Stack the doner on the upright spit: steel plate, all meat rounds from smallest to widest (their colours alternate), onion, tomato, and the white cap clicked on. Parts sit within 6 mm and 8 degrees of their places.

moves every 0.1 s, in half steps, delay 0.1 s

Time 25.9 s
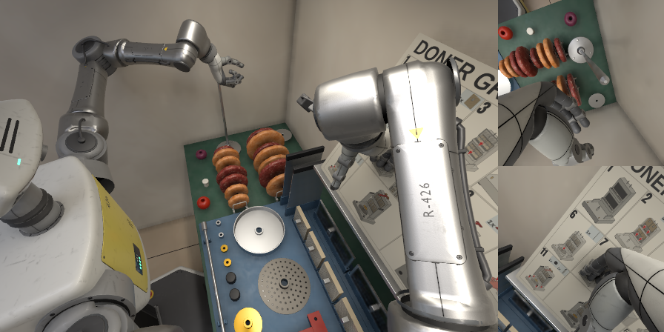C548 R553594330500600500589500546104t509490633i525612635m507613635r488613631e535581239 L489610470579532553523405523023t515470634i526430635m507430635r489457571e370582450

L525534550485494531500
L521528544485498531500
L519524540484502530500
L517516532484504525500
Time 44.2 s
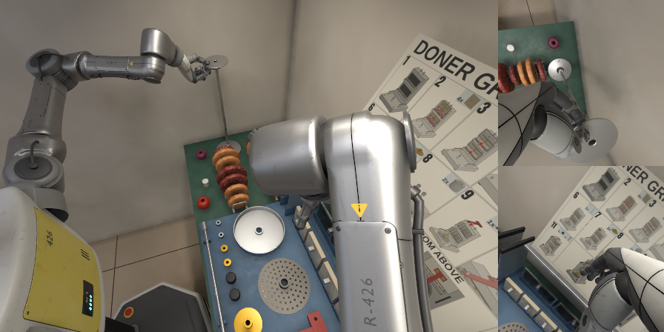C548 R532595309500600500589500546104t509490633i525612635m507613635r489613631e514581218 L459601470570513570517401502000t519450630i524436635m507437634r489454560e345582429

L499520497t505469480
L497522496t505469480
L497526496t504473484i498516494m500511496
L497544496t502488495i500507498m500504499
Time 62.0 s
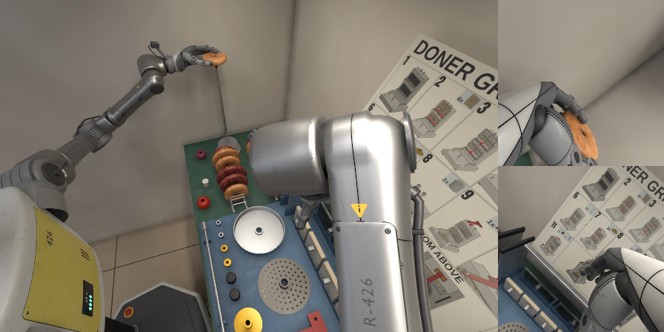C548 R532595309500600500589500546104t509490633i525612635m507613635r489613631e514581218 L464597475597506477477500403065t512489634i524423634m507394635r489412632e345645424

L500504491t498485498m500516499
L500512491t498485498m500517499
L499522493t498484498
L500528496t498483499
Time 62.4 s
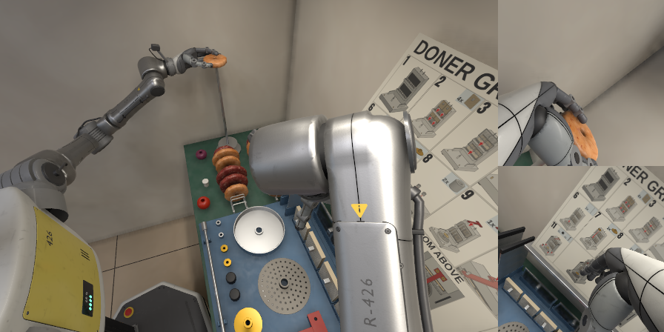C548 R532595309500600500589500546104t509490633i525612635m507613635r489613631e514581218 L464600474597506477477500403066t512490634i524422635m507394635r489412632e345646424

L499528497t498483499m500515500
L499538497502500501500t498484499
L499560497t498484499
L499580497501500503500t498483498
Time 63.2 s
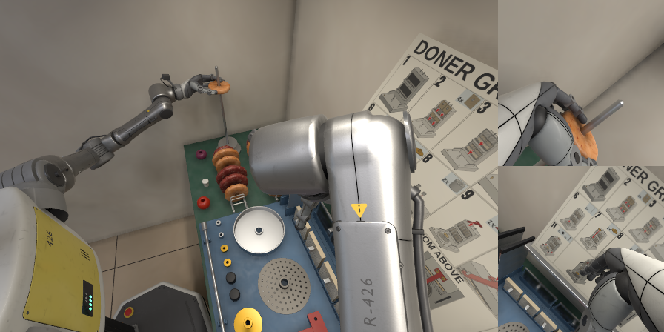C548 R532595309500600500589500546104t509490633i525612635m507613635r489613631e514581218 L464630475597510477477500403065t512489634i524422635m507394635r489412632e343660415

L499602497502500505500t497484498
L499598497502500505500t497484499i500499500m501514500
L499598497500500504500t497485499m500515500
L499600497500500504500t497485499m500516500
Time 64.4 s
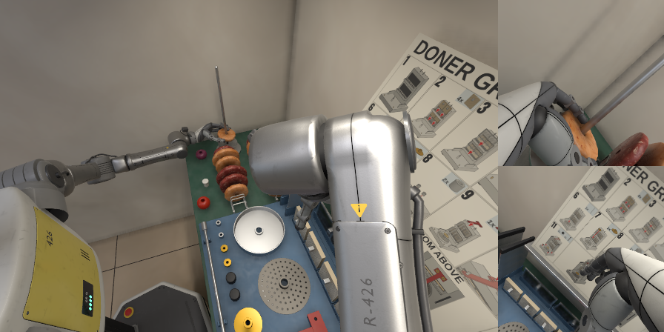C548 R532595309500600500589500546104t509490633i525612635m507613635r489613631e514581218 L465694474596518478477501403065t512489634i524423635m507394635r489412632e343673405

L498520499t500500501m500501500
L499508497t500501500i500499500m500499500r500499500
L499506497
L499504497t500499500i500498500m500499500r500498500
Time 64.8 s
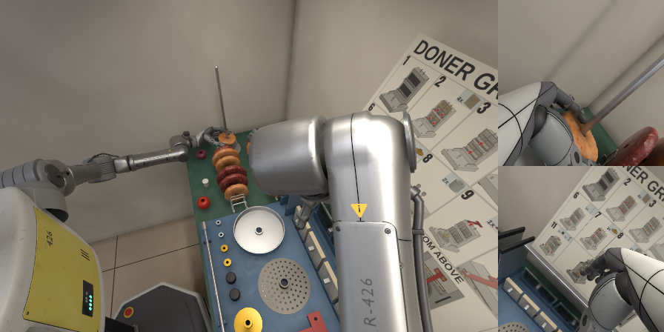C548 R532595309500600500589500546104t509490633i525612635m507613635r489613631e514581218 L464699474596519478477501403069t512492634i524422635m507392635r489412632e344673406

L499504497t500501500i500498500m500499500r500498500
L499504497t499505500i500494500m500495500r500494500
Lt499509500i500487501m500492499r500486500
Lt498511500i500480501m499490496r500484499
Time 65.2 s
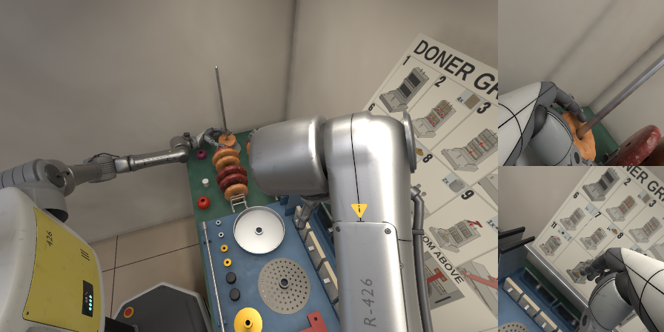C548 R532595309500600500589500546104t509490633i525612635m507613635r489613631e514581219 L464701474596519478477501403074t511494634i524418635m507389635r489408632e345672406

Lt498511500i500481501m499489494r500481498
Lt498511499i500480499m499489492r500478497
Lt499509498i500486498m500490493r500479496
L489494499t499506498i500490498m500494496r500491498
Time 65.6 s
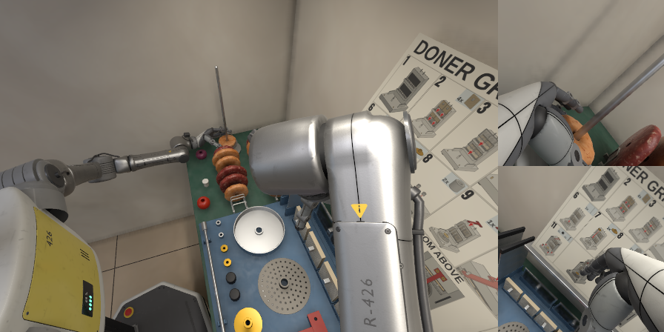C548 R532595309500600500589500546104t509490633i525612635m507613635r489613631e514581219 L464701474596519478477501403104t509508634i524393635m506376628r489383630e345672406

L470488501m500498499r500504501
L448472494502500501500t500501500m500502502r500509503
L437452477505502503500m500503502r500507502
L445442463511508509500m500503502
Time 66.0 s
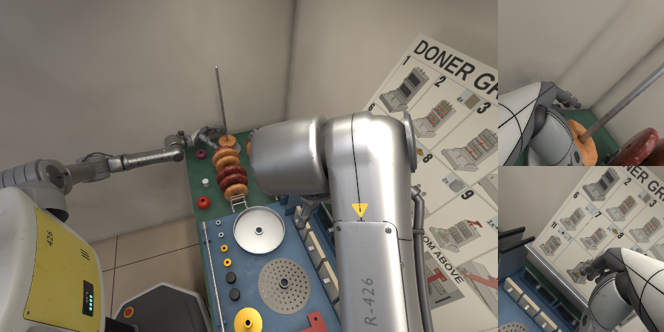C548 R532595309500600500589500546104t509490633i525612635m507613635r489613631e514581219 L457697474596520478477501403104t508512632i524386634m506373627r489383630e339671405

L467446452520512513500m500503502
L487452449527516517500m500503502
L496458450528518520500m500503502
L500460450528518520500m500503502
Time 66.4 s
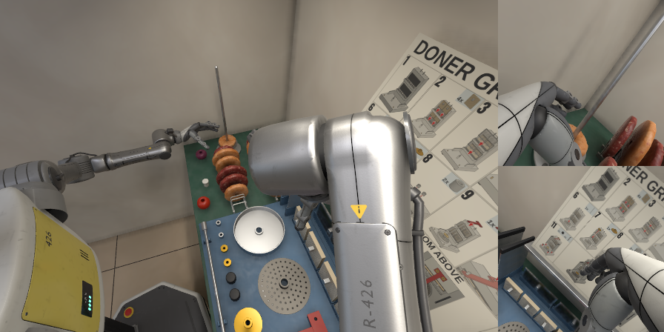C548 R532594309500600500589500546104t509490633i525612635m507613635r489613631e514581218 L450687464590534474468513406104t509512632i524386634m506377629r489385630e326667403

L502464451528518520500m500503502
L504466452528518520500m500503502
L506468451528516520500m500503502
L514472450529516518500m500503502e494462524
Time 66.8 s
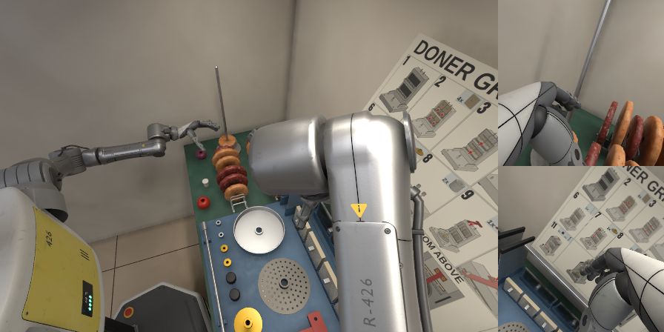C548 R532594309500600500589500546104t509490633i525612635m507613635r489613631e514581219 L450681454580554473454526415104t509512633i524386634m506380631r489385630e320660405

L517476452528518520500m500503502e502458529
L522480453528518520500m500503502e510464528
L527484451526516519500m500503501e519470529
L533492452526516519500m500502501e528474532
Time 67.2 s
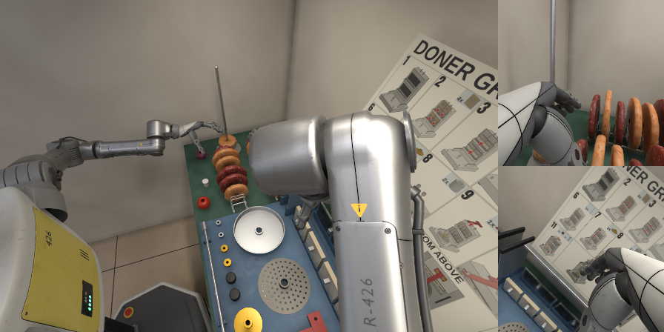C548 R532595309500600500589500546104t509490633i525612635m507613635r489613631e514581219 L454677444568570477440535428104t509512633i524386634m506384634r489385630e320653410

L540496453528518520500e539480533
L539500455528518520500e543480533
L537498454528516520500e544478531
L531496456528516520500
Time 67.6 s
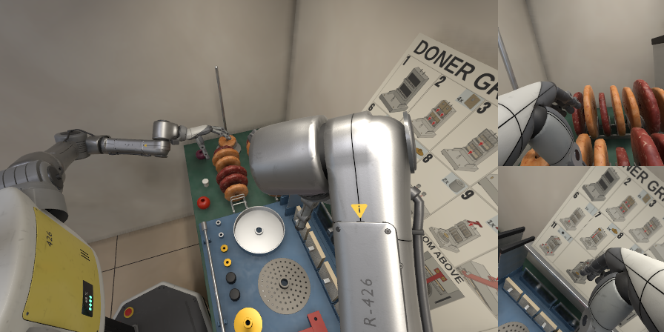C548 R532595309500600500589500546104t509490633i525612635m507613635r489613631e514581219 L462677435554583486426538445104t509512633i524386634m506385634r489385630e327648416

L526494453528516520500
L519492453528516520500
L514488455528516520500
L509488459524516518500
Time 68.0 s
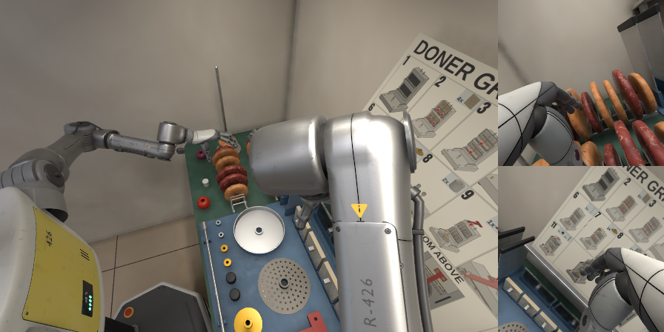C548 R532595309500600500589500546104t509490633i525612635m507613635r489613631e514581219 L466677426540592499415536462104t509512633i524386634m506385635r489385630e335643422

L505488466521514516500
L502490476514508512500
hold
hold
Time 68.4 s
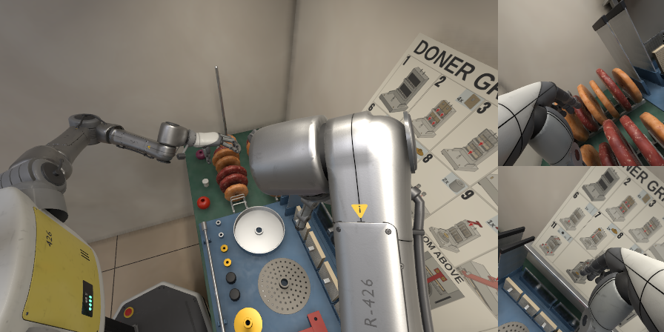C548 R532595309500600500589500546104t509490633i525612635m507613635r489613631e514581219 L467675420530595509409532473104t509512633i524386634m506385635r489385630e341638426

hold
L501522498
L505546498501502498500
L507562499
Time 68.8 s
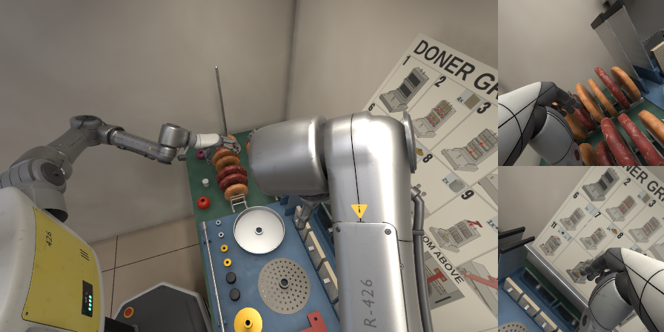C548 R532594309500600500589500546104t509490633i525612635m507613635r489613631e514581218 L468679420530595509409531474104t509512633i524386634m506385635r489385630e342639426

L509570500
L509572500
L507572499
L507564499
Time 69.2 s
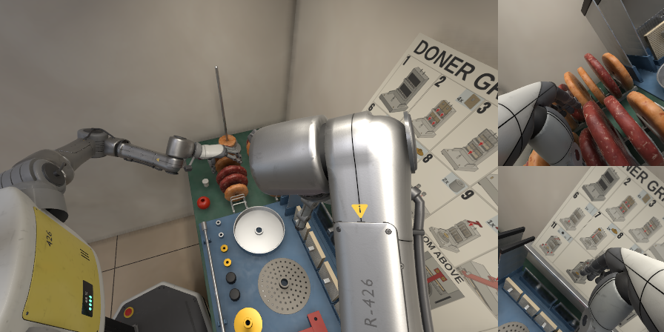C548 R532595309500600500589500546104t509490633i525612635m507613635r489613631e514581218 L470694421531595509409532474104t509512633i524386634m506385635r489385630e343651421

L506552501
L504542500
L503532499e508516493
L501516498e505506498
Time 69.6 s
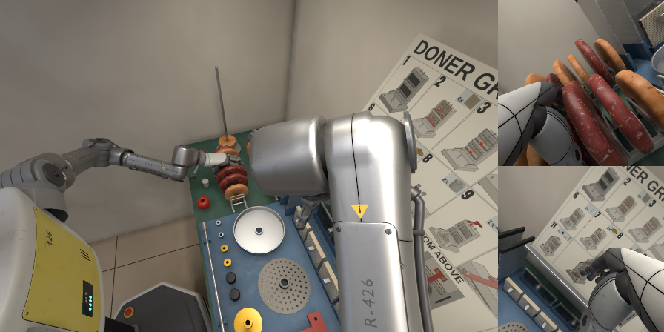C548 R532595309500600500589500546104t509490633i525612635m507613635r489613631e514581218 L471706421531595509409532474104t509512633i524386634m506385635r489385630e344659416

Le504502500
L498498499
Lt500498501i500501501m500502501r500502501
Lt501494501i500504502m500506501r500505501
Lt501491501i500508501m500509500r500509501
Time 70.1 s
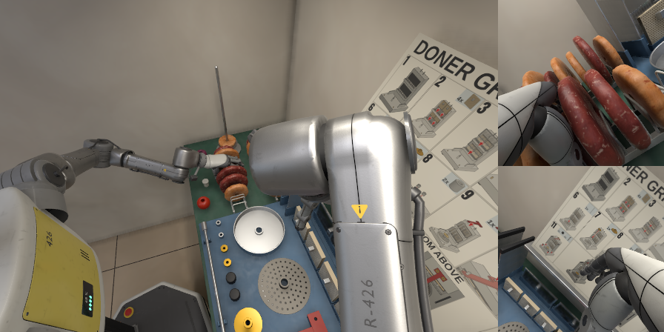C548 R532595309500600500589500546104t509490633i525612635m507613635r489613631e514581219 L471707421531595509409532474104t509511633i524386634m506386635r489386631e345660416

Lt502489501i500511501m500511500r500510500
Lt499504499i500511500m500511500r500511500
Lt497523490i500510500m500500501r500511500
Li500505500m500501500r500503500
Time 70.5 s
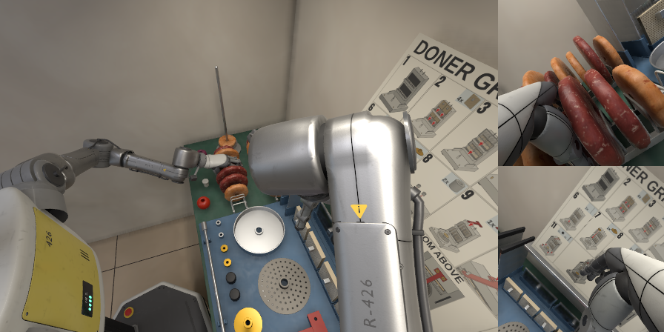C548 R532594309500600500589500546104t509490633i525612635m507613635r489613631e514581219 L471707421531595509409532474098t509510632i524399636m506393635r489398631e345660416

Lt497511494i500501500m500501500
Lt498491505i500505501m500506500r500499500
Lt499482509i500509501m500508501
Lt498484507m500508501
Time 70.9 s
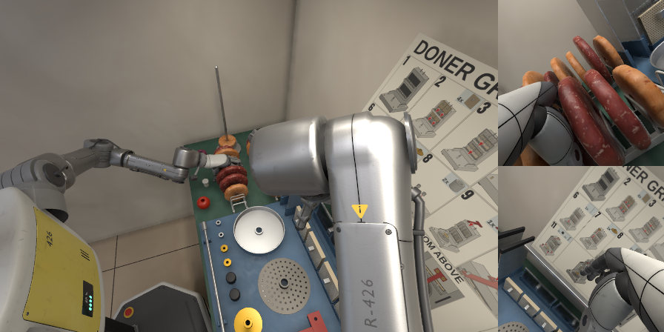C548 R532595309500600500589500546104t509490633i525612635m507613635r489613631e514581219 L471707421531595509409532474104t507522628i524405636m506394635r489401631e345660416

Lt499482503i500515498m500517499r500503500
Lt500481502i500512498r500506500
Lt500480502i500513498m500520499r500509500
Lt499481503i500510498m500522498r500511500
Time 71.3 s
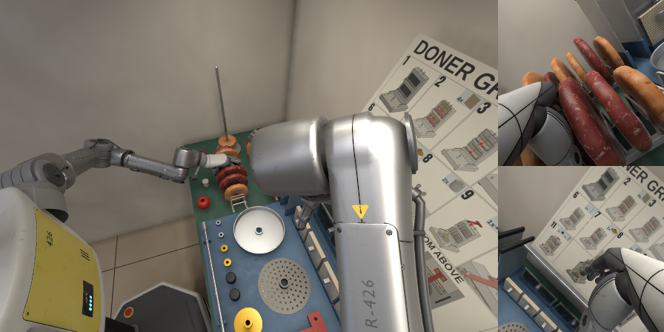C548 R532595309500600500589500546104t509490633i525612635m507613635r489613631e514581218 L472707421531595509409532475078t510504633i524420635m506399635r489405631e345660416

Lt499481503i499510498m500523498r500511500
Lt499481503r500511500
Lt499481503r500508500
L495500497t499481503
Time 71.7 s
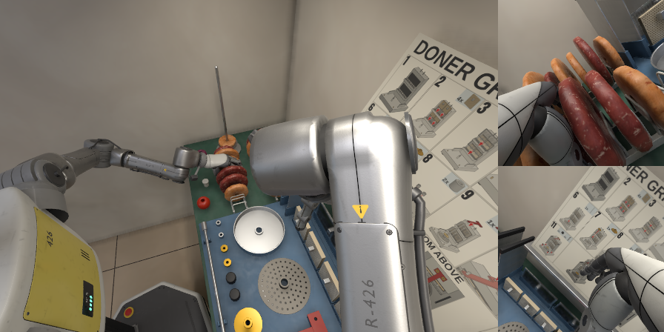C548 R532595309500600500589500546104t509490633i525612635m507613635r489613631e514581218 L472707421531595509409532474076t510503635i524421635m507400636r489418631e345660416

Lt499481503
Lt499481502m500521498
L496496498t499480502
L496470498t499480503
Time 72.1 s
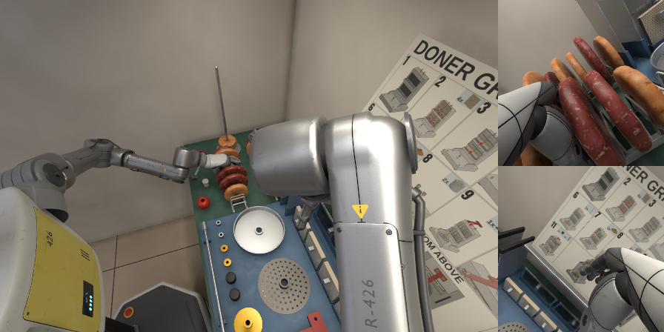C548 R532595309500600500589500546104t509490633i525612635m507613635r489613631e514581218 L472707421531595509409532474077t510503635i524420635m507400636r489421631e345660416

L495436497t499482502
L495406497t499482502
L499392497t499481502i500501500
L501386498498500499500t499482502
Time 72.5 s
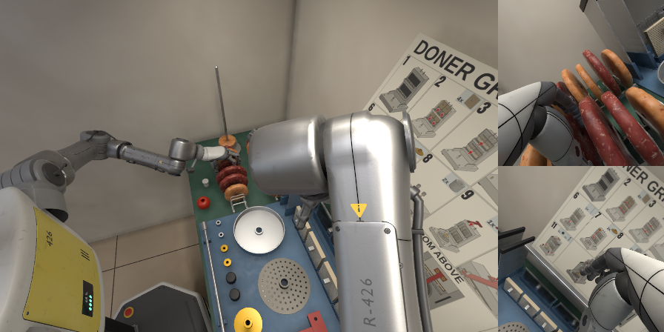C548 R532594309500600500589500546104t509490633i525612635m507613635r489613631e514581219 L471693421531595509409532474071t510503635i524430633m507400636r489421631e344653420

L500388500496500498500t499482502
L497394510489496494500t499483502
L497398519480492487500t499482502e486436517
L495406525476490482500t499482502e481450510
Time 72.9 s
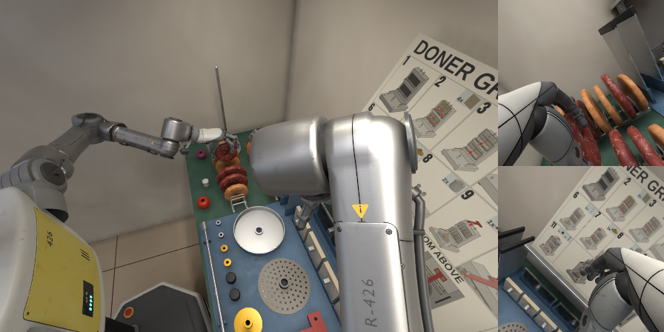C548 R532595309500600500589500546104t509490633i525612635m507613635r489613631e514581219 L471669423534594504411534470071t510503635i524430633m507400636r489421631e344637427

L495414529472488480500t499482502e479462505
L495418529470486479500t499482502e481472501
L494416531473486478500t499482502
L494416531473486478500t499482502
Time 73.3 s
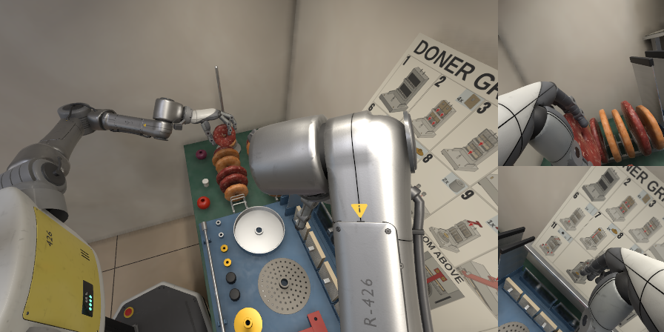C548 R532594309500600500589500546104t509490633i525612635m507613635r489613631e514581219 L471651429548587488420538455071t510503635i524430633m507400636r489421631e338627428

L495416534472488480500t499482502
L494416536472488480500t499482502
L494416536472486480500t499482502
L493416537470486479500t499482502
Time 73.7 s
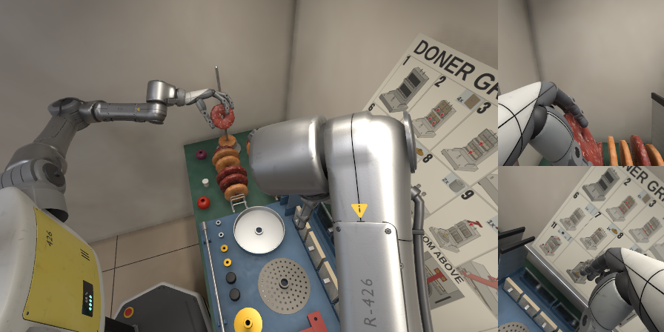C548 R532595309500600500589500546104t509490633i525612635m507613635r489613631e514581218 L471632436562575476430538439071t510503635i524430633m507400636r489421631e334622428

L494414540471486477500t499482502
L492412544473486478500t499482502
L490410547472486480500t499482502
L490412552472486480500t499482502e509486505
